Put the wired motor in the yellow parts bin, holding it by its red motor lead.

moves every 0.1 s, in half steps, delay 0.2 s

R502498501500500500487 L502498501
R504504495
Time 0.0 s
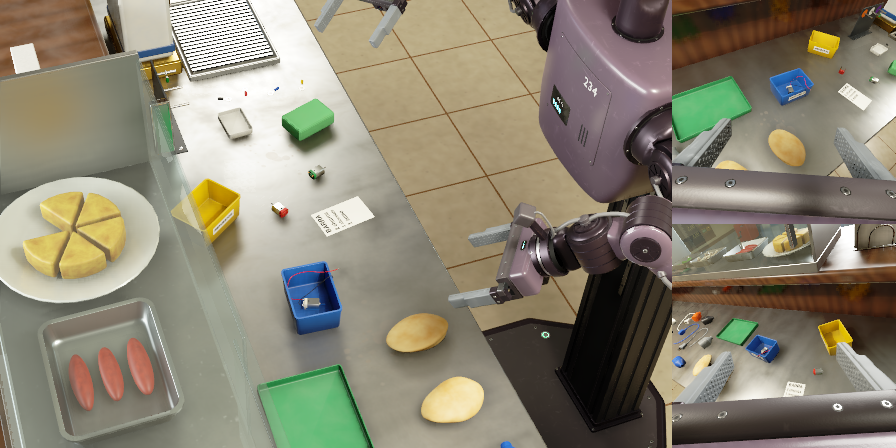C547 R509789626451542424425523561110e580810720 L553813519424560527531496595110e661815483

R503512488500502500473
R501526473500504500500
R499540458500506500468
R500540456502506501500
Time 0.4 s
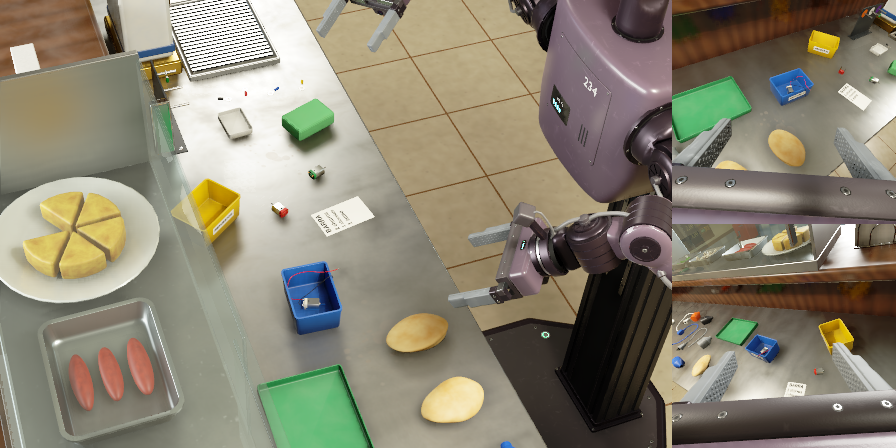C547 R509791624450542424425523562095e580810720 L553813519425560527531496595110e661815482

R498530468502506501500
R498524477501504498500e475520485
R500522479501504498500e456556463
R500520477e452564449
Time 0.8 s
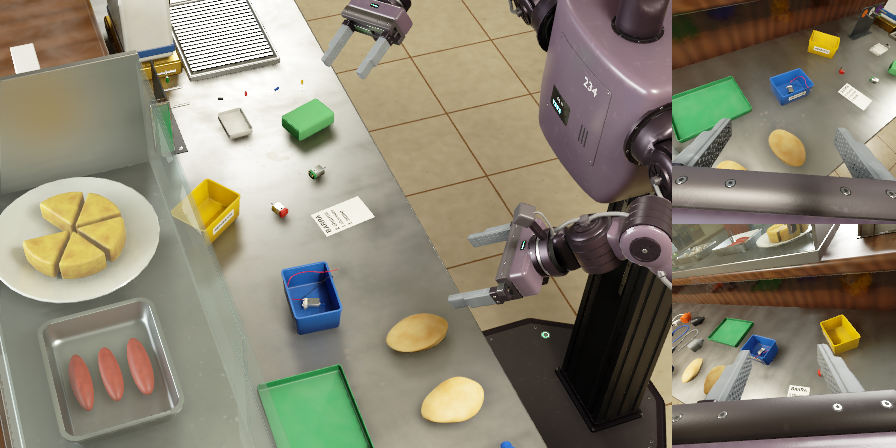C547 R508799616447543427428523566070e579808720 L553813519425560527531496595110e661815482

R501522475502502501500e459554453 L502500501
R500528465504504499487e462526466
R497546445505506495500e457492482
R494560432508508494473e444498470
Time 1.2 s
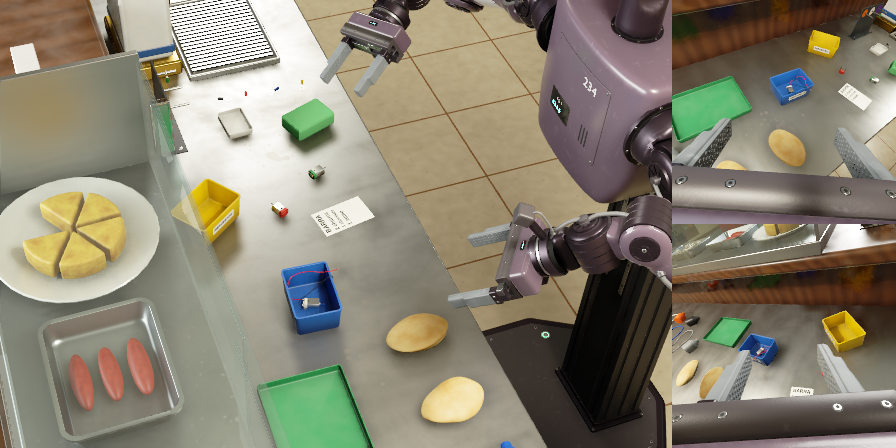C547 R508805610445544429430522568070e570821711 L553813519425560527531496595110e661815482

R493564429510510494500e431514443
R493560427512510493474e426524425
R496562424515508492500e422508416
R499562421517508490486e418488415
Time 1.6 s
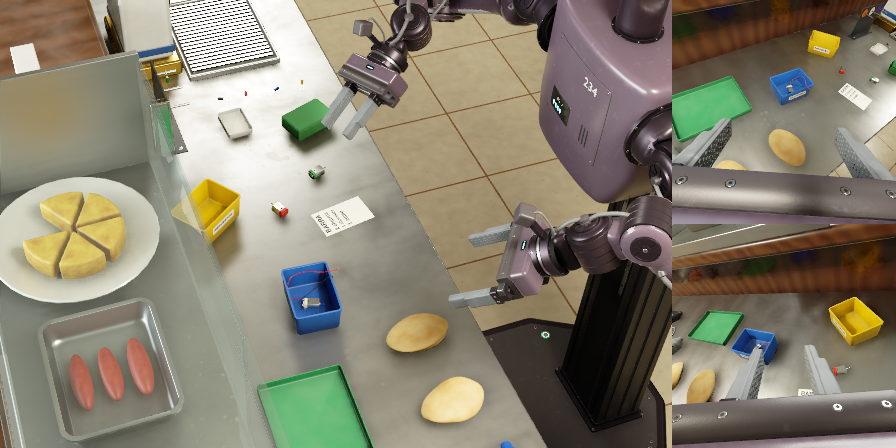C547 R506818595443551436435520573036e558822703 L553813519425560527530496595110e661815482

R503564422519510491500e418474406
R511562424521510491500e423468397
R520558431518510495500e437462399
R524552438518510497500e439438406
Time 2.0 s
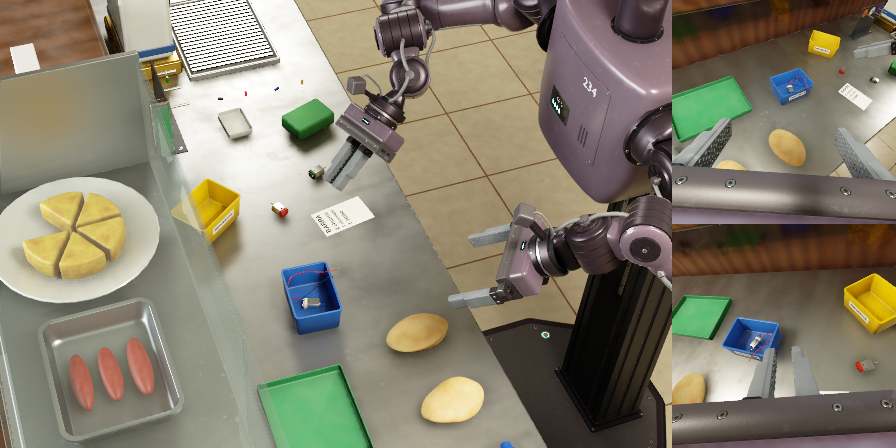C547 R505832577443563447442514580016e540821684 L553813519425560527530496595110e661815482

R528548445515510498500e443406407
R530544452515510500500e452388403
R526536466510508501500e474406416
R518524480506506502500e490438441
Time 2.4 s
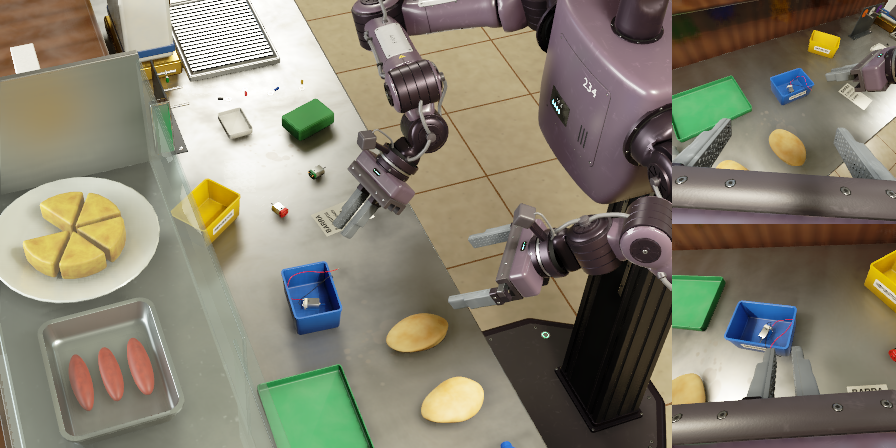C547 R510843563440570460449505586016e527806662 L553813519425560527530496595110e661815483

R512512493504504501500e493466465
R506502502
hold
hold
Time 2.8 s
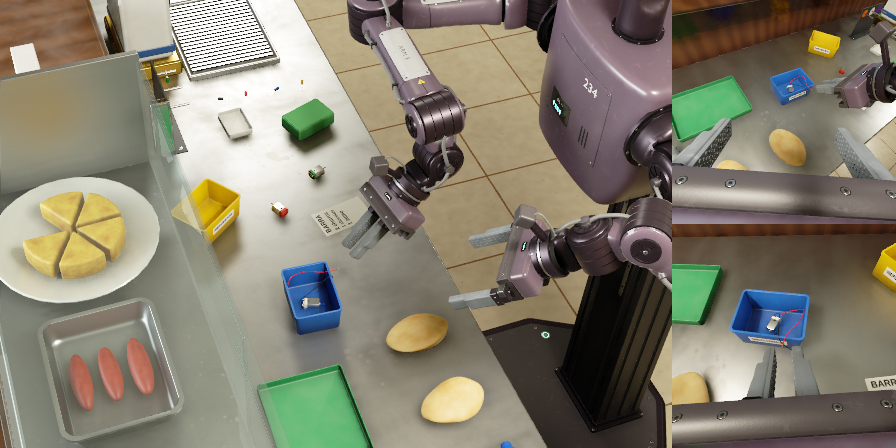C547 R513848559438570466452500588016e523791648 L553813519424560527531496595110e661815482

hold
hold
hold
R503496503
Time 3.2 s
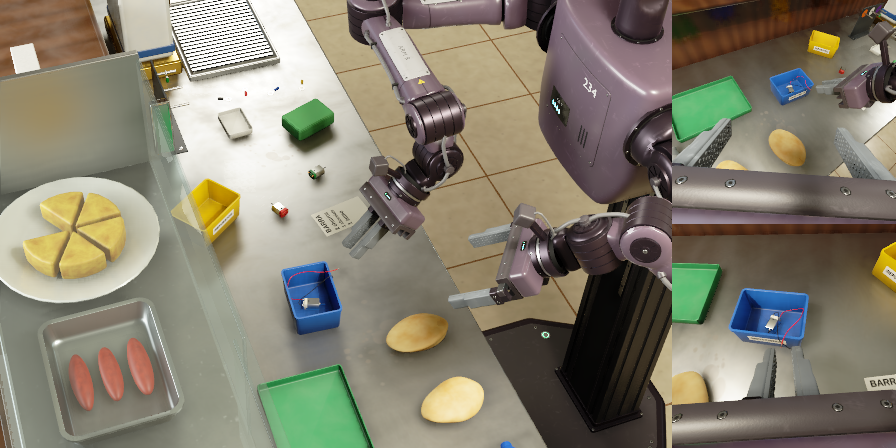C547 R513848559438571466452500588016e523791647 L553813519425560527531496595110e661815482

hold
R503498503
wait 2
R498502499500502500500e500490494
R493508496500506500500e498484485
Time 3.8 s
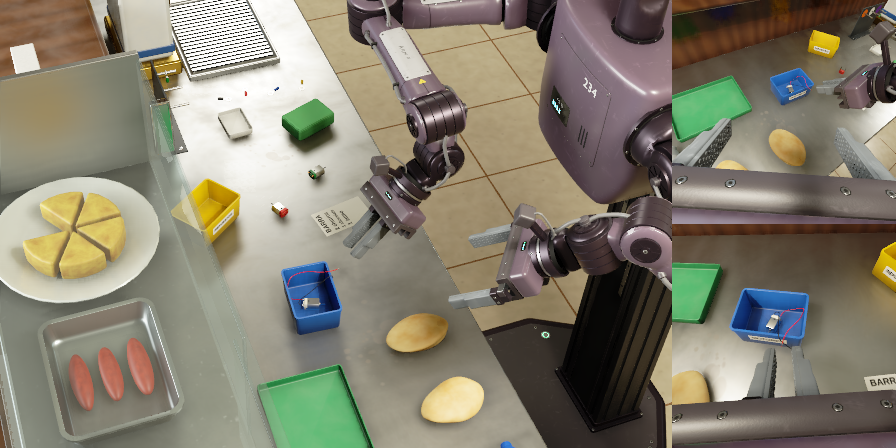C547 R513848559438571466452500588016e523791647 L553813519425560527531496595110e661815482

R488514492500510500500e498484477
R484520489500510500500e504482472
R482522491500510500500e501478473
R483524493500508500500e503478476
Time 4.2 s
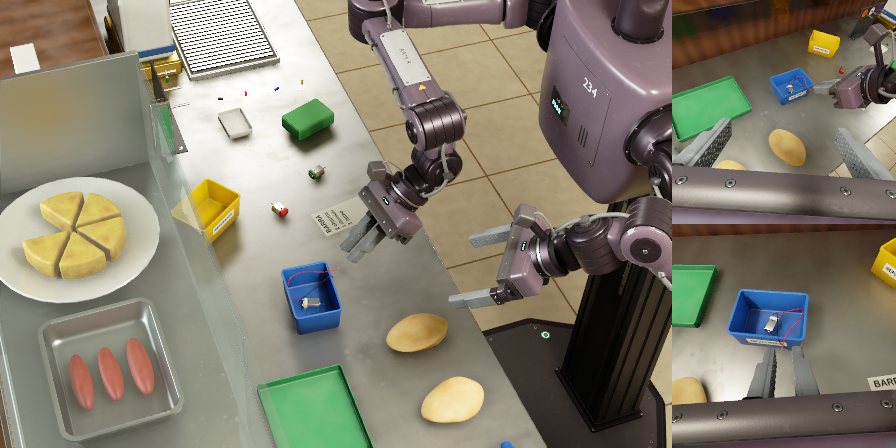C547 R512850558437571469456500590016e523788644 L553813519424560527531496595110e661815483

R487520494500504500500e500486484
R492514500e502492494
R498510501e503492497
R499506502e501498498
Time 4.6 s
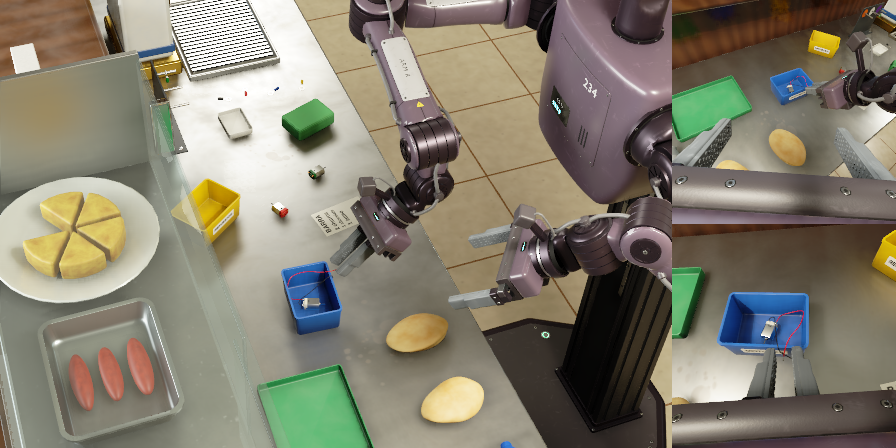C547 R508855555435571473461500592016e524784639 L553813519425560527531496595110e661815482

hold
hold
hold
R501498502500500500484
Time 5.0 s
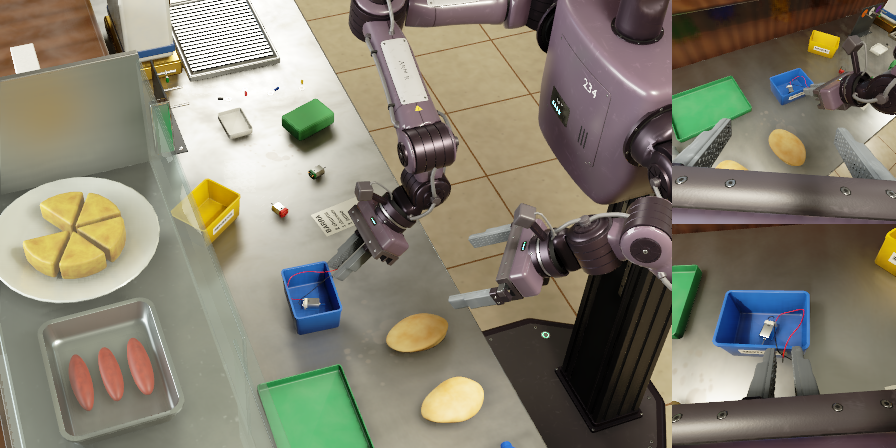C547 R507857555435571473461500592016e524783638 L553813519425560527531496595110e661815482

hold
hold
hold
hold
hold
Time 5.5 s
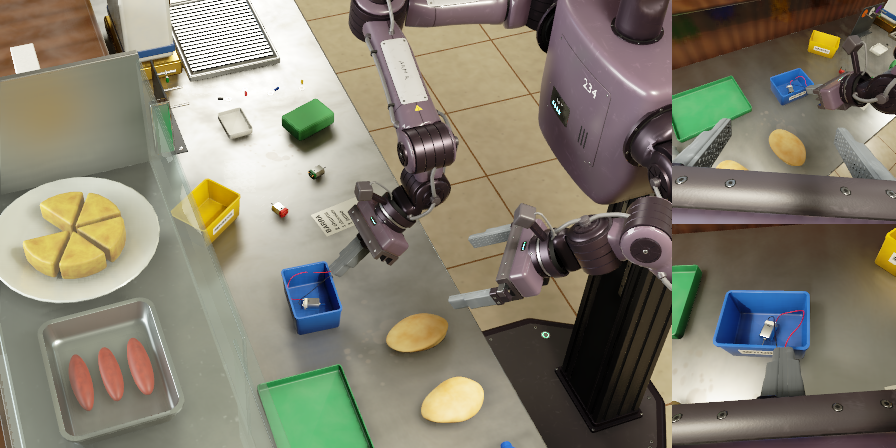C547 R507857555435571473461500592000e524783638 L553813519425560527531496595110e661815482

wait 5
R501498504
hold
hold
hold
R501494498
R498486493
R494472490498496501500
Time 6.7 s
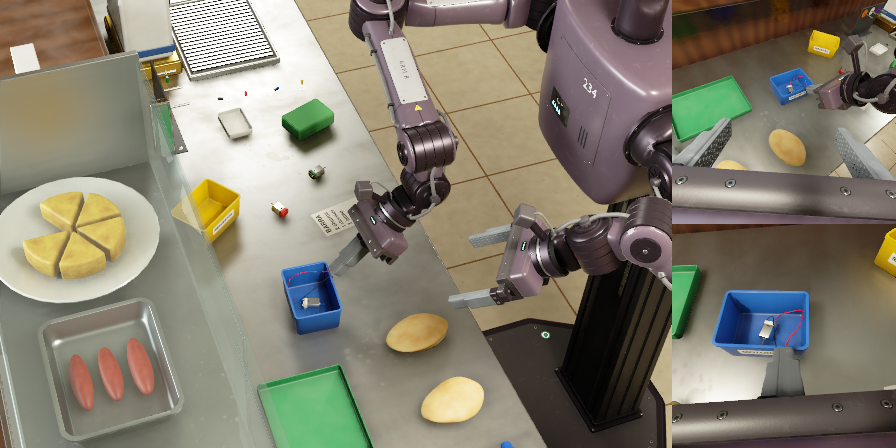C547 R507857555435571473461500592000e524783639 L553813519425560527531496595110e661815482

R492460485497492503500
R488448482497488503500
R485436479496486505500
R486428482494482507500
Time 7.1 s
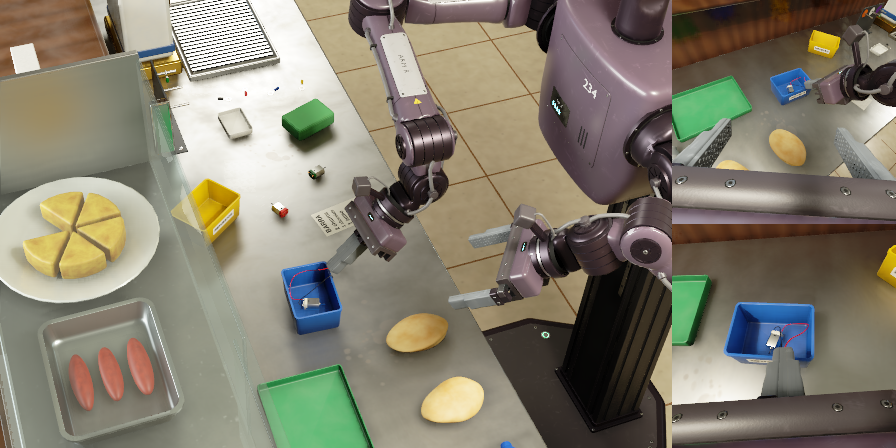C547 R505852552435570470458500591000e524781639 L553813519425560527531496595110e661815482

R492424485494480507500
R495420495494478507500
R498416501493476509500
R501414504493476509500
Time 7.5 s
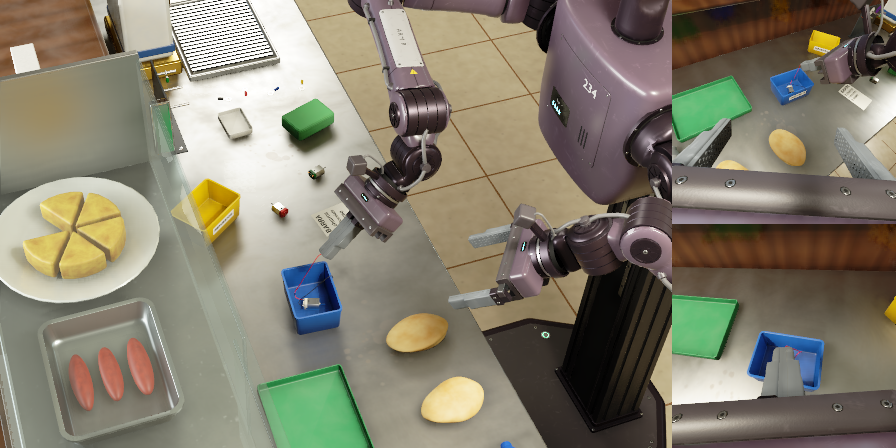C547 R502836548437566459447501585000e523774645 L553813519425560527531496595110e661815482

R504416507494478507500e508472554
R504422509494480507500e510472546
R504430509496484505500
R505442512497488503500
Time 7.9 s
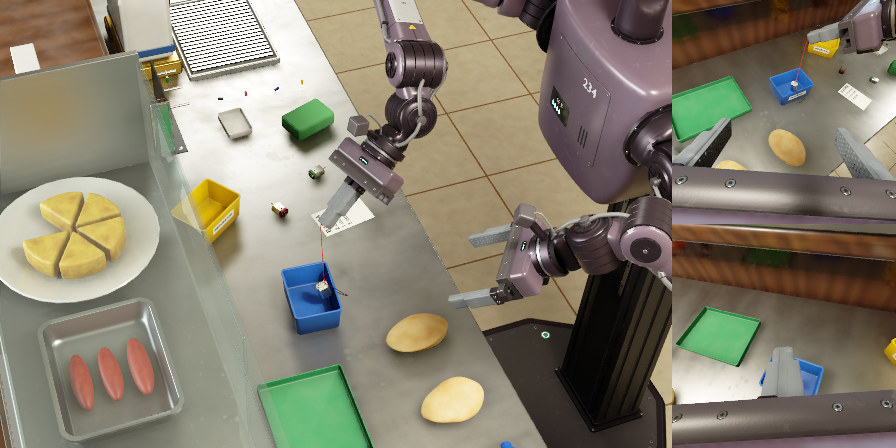C547 R502818548441560446433501574000e524768658 L553813519425560527531496595110e661815483

R505450512
R503458511
R505462512
R505464512
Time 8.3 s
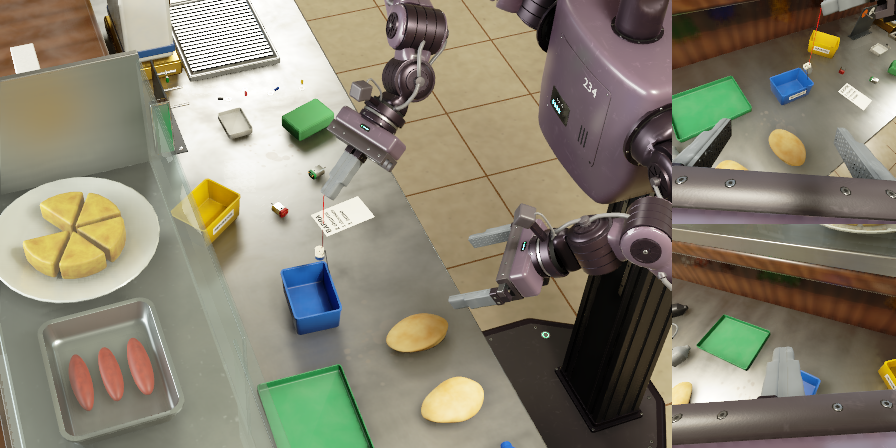C547 R503805550445557439426501568000e526763665 L553813519425560527531496595110e661815483

R504466514
R504468514
R503474511
R502480507
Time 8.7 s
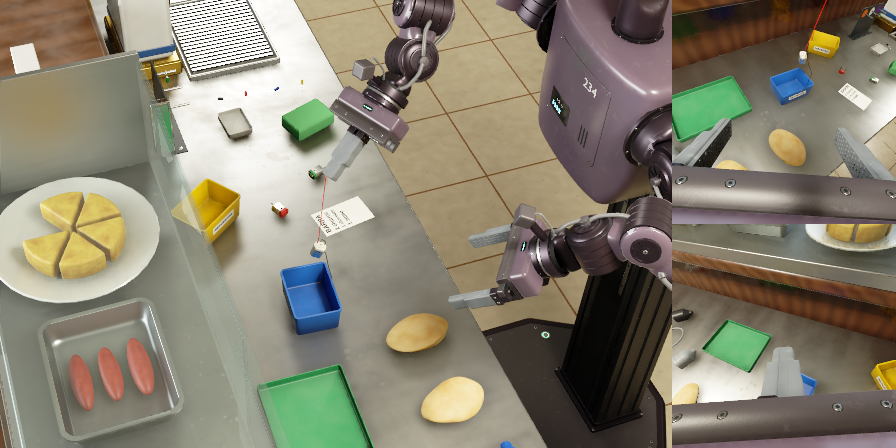C547 R504797552445557439426501568000e528760667 L553813519425560527531496595110e661815483

R503488505
hold
hold
R501498504
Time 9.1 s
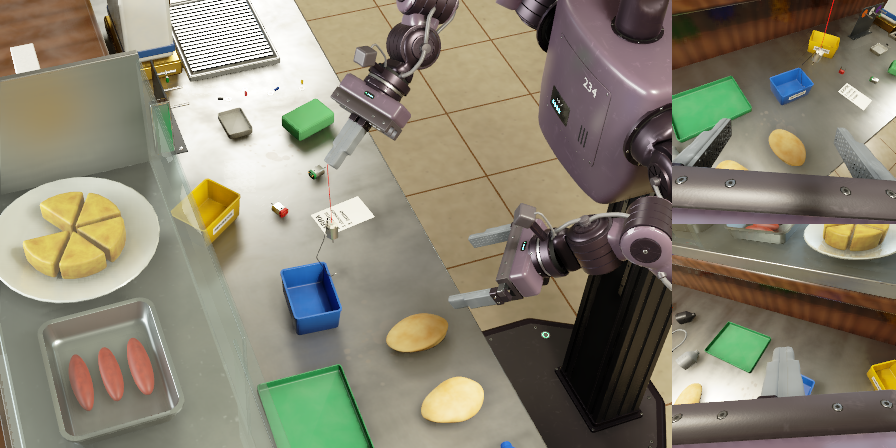C547 R504793553445557439426501568000e528759668 L553813519425560527531496595110e661815483

hold
hold
hold
hold
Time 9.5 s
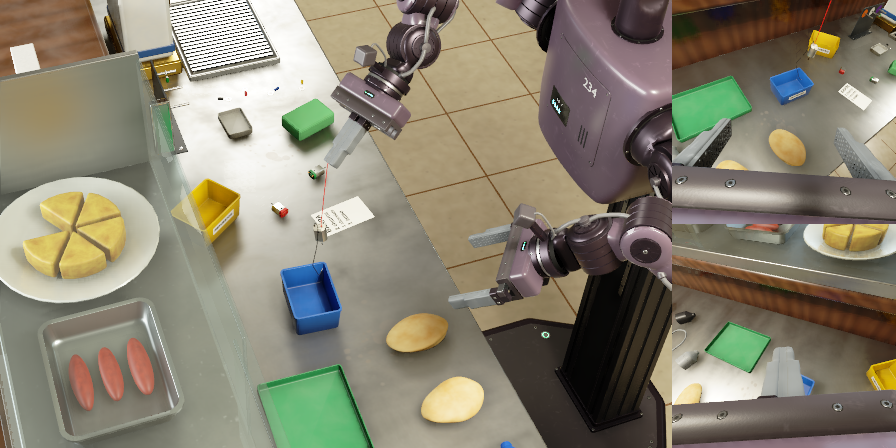C547 R504793553445557439426501568000e529759668 L553813519425560527531496595110e661815483

hold
hold
hold
hold
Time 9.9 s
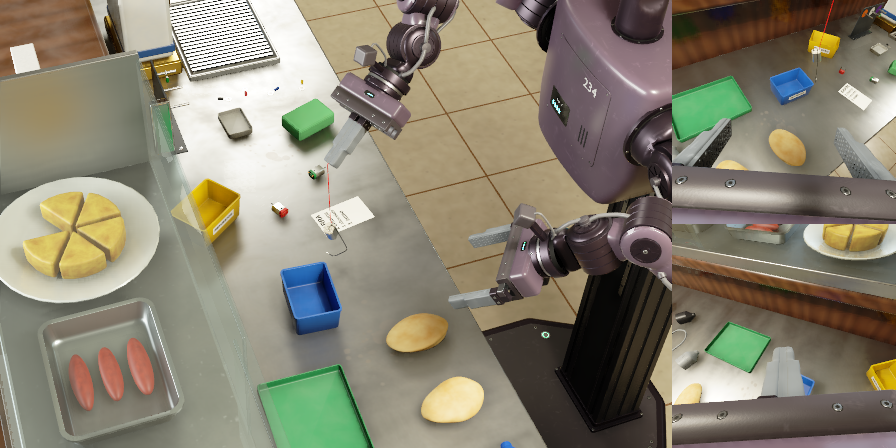C547 R504793553445557439426501568000e529759668 L553813519425560527531496595110e661815483

hold
hold
hold
hold
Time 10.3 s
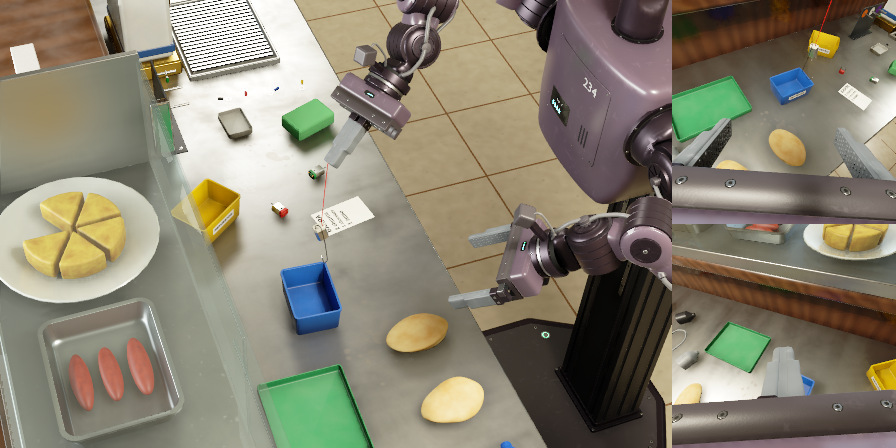C547 R504793553445557439426501568000e529759668 L553813519425560527531496595110e661815483

hold
hold
hold
hold
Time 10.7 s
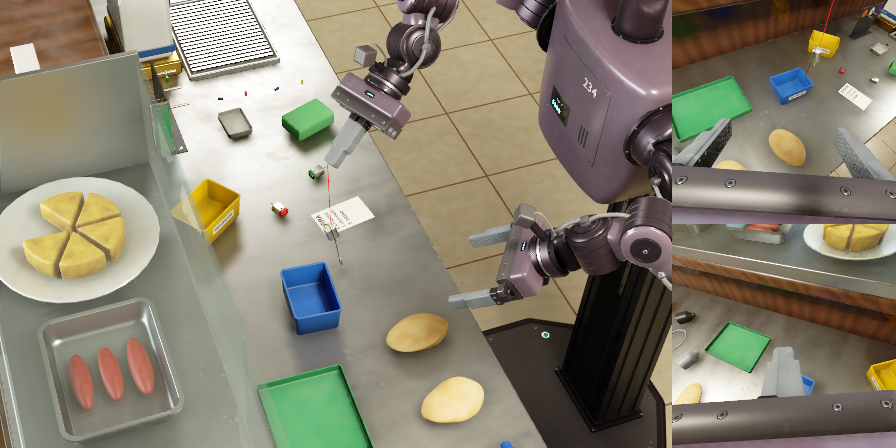C547 R504793553445557439426501568000e529759668 L553813519425560527531496595110e661815483

hold
hold
hold
hold
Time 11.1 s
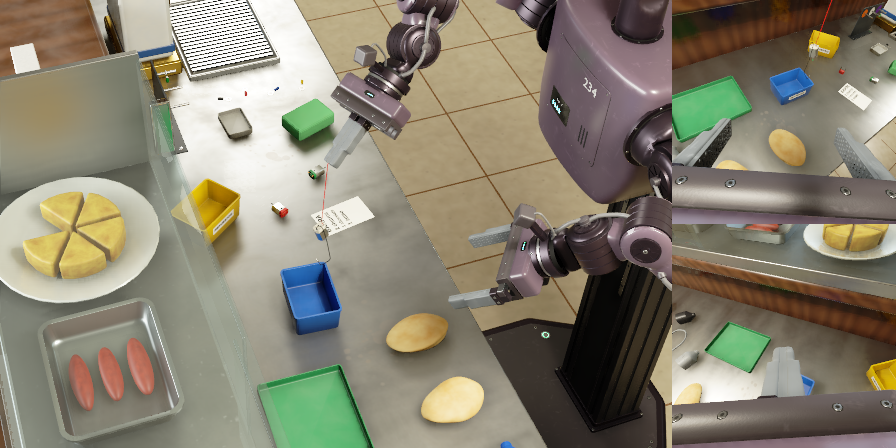C547 R504793553445557439426501568000e529759668 L553813519425560527531496595110e661815483

hold
hold
hold
hold
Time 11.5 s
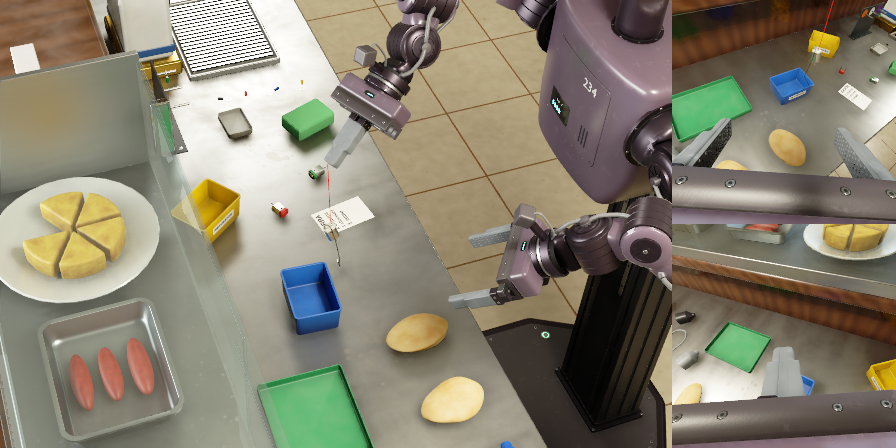C547 R504793553445557439426501568000e529759668 L553813519425560527531496595110e661815483

hold
hold
hold
hold
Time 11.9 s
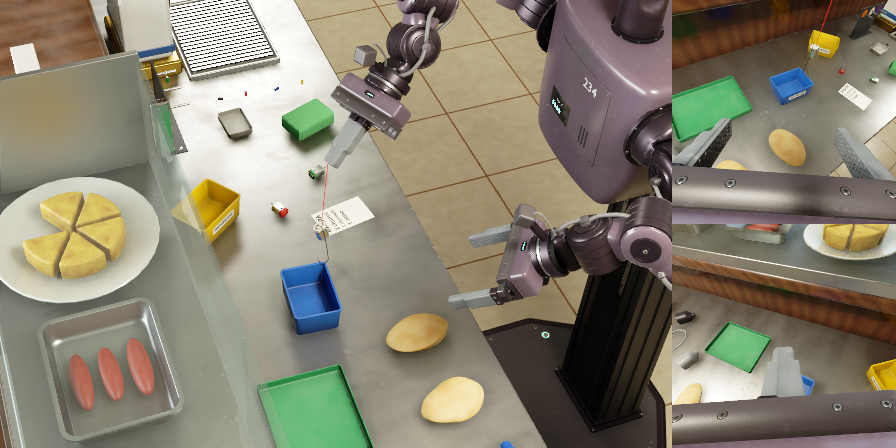C547 R504793553445557439426501568000e529759668 L553813519425560527531496595110e661815483

hold
hold
hold
hold
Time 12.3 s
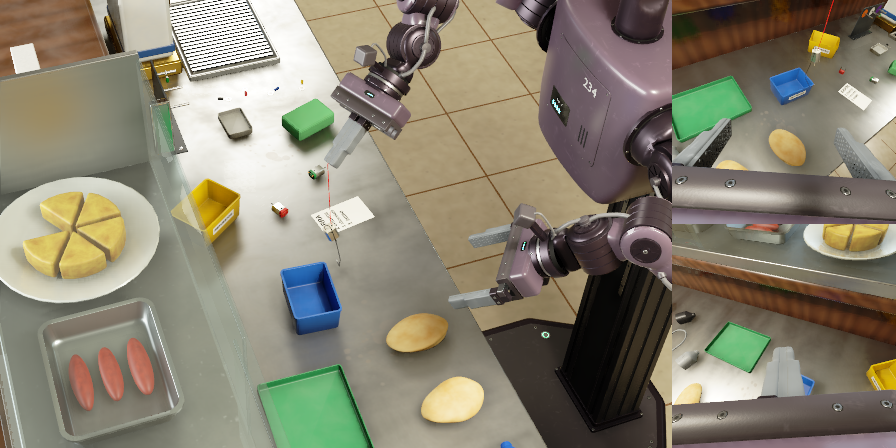C547 R504793553445557439426501568000e529759668 L553813519425560527531496595110e661815483

hold
hold
hold
hold
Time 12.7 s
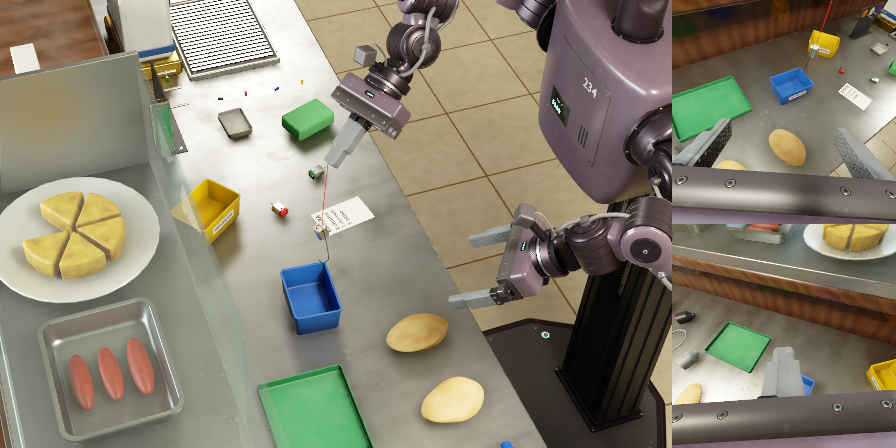C547 R504793553445557439426501568000e529759668 L553813519425560527531496595110e661815483

hold
hold
hold
hold
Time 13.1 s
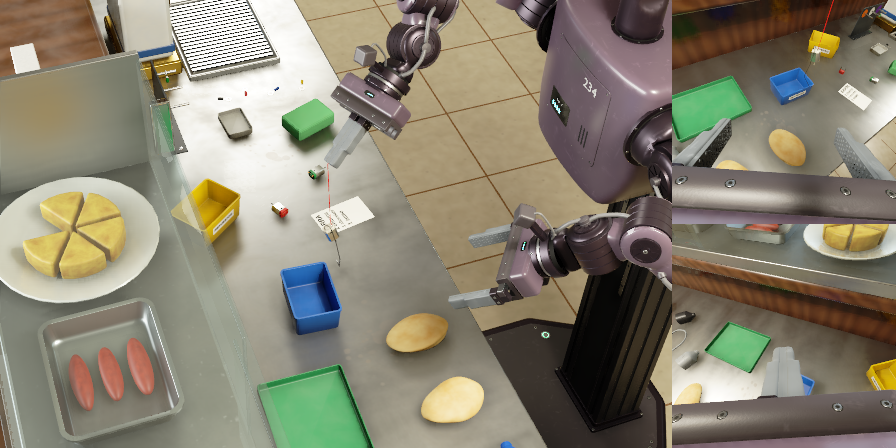C547 R504793553445557439426501568000e529759668 L553813519425560527531496595110e661815483

hold
hold
hold
hold
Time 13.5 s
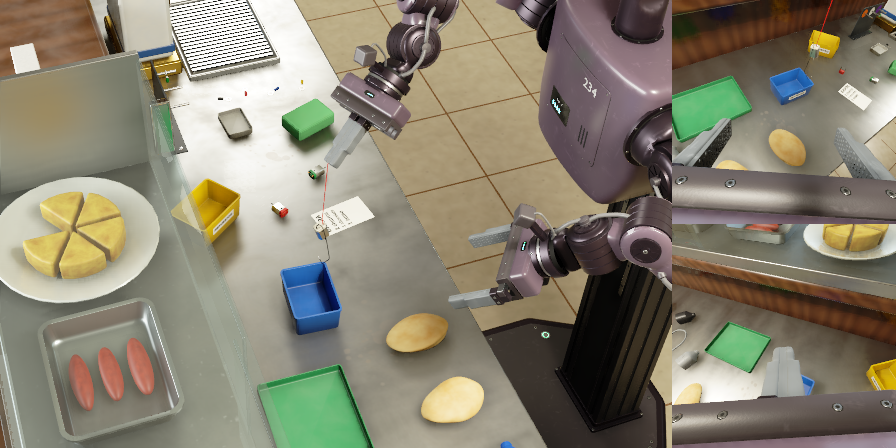C547 R504793553445557439426501568000e529759668 L553813519425560527531496595110e661815483

hold
hold
hold
hold
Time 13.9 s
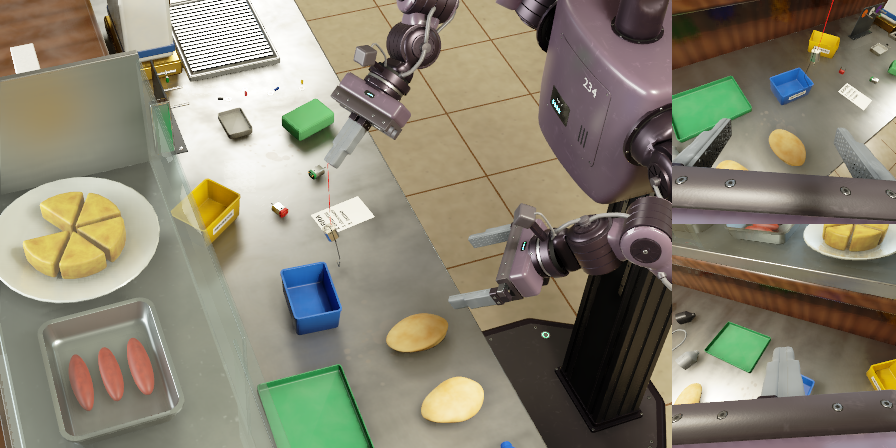C547 R504793553445557439426501568000e529759668 L553813519425560527531496595110e661815483

hold
hold
hold
hold
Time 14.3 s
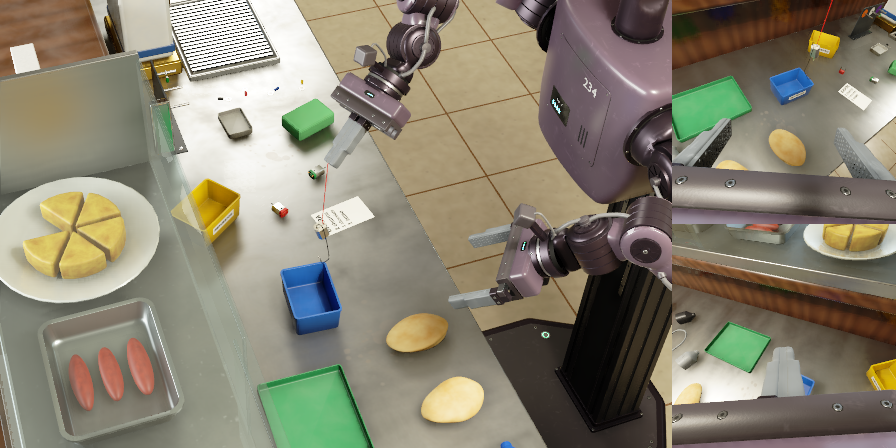C547 R504793553445557439426501568000e529759668 L553813519425560527531496595110e661815483

hold
hold
hold
hold
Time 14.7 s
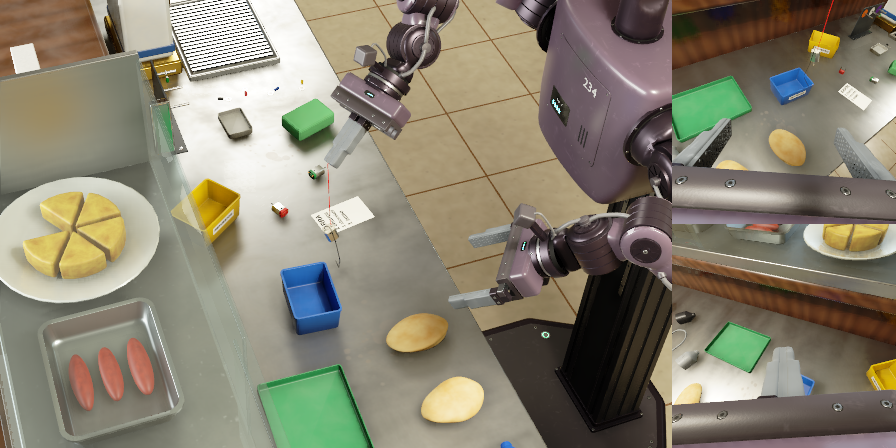C547 R504793553445557439426501568000e529759668 L553813519425560527531496595110e661815483

hold
hold
hold
hold
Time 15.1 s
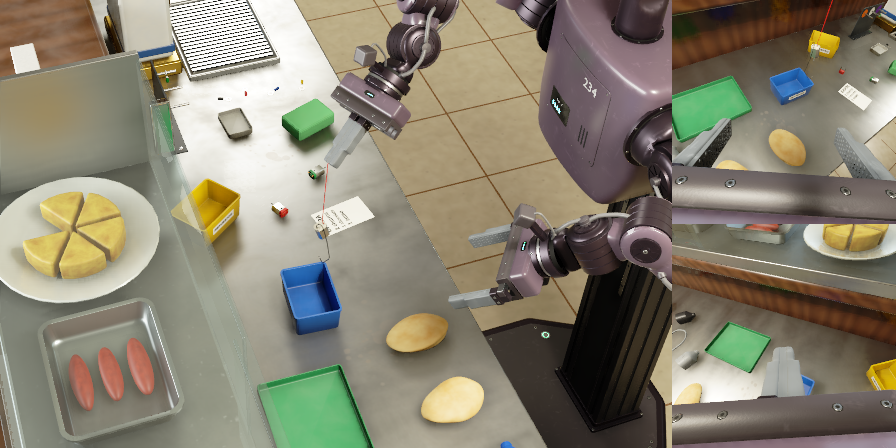C547 R504793553445557439426501568000e529759668 L553813519425560527531496595110e661815483

hold
hold
hold
hold
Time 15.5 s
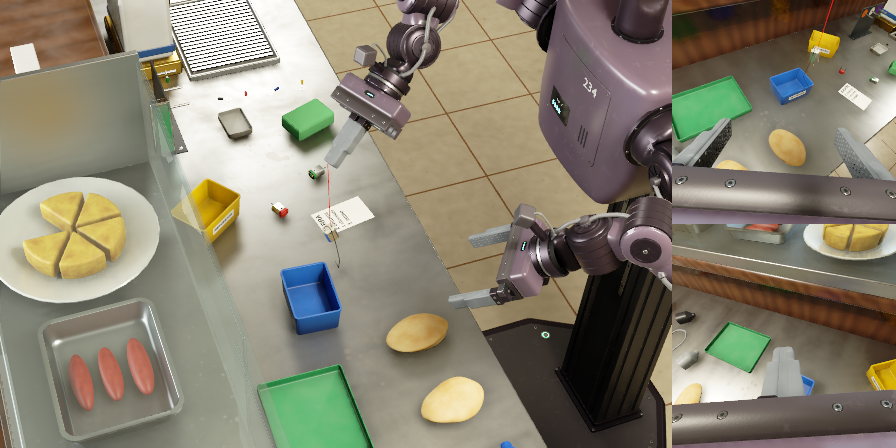C547 R504793553445557439426501568000e529759668 L553813519425560527531496595110e661815483

hold
hold
hold
hold
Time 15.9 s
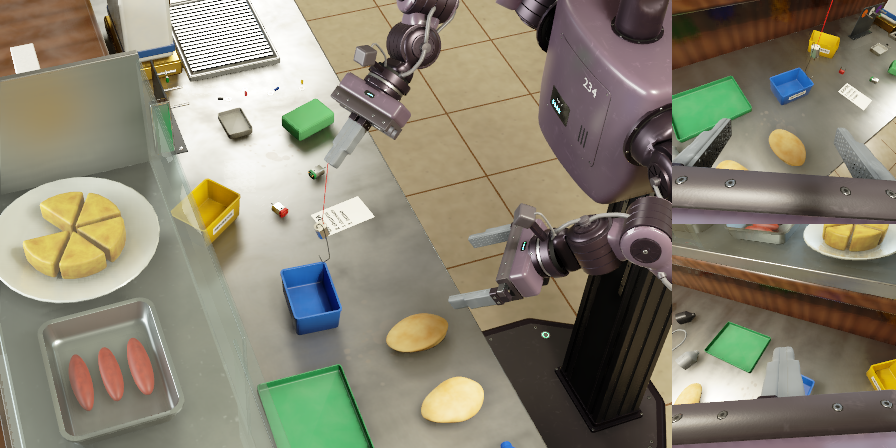C547 R504793553445557439426501568000e529759668 L553813519425560527531496595110e661815483

hold
hold
hold
hold
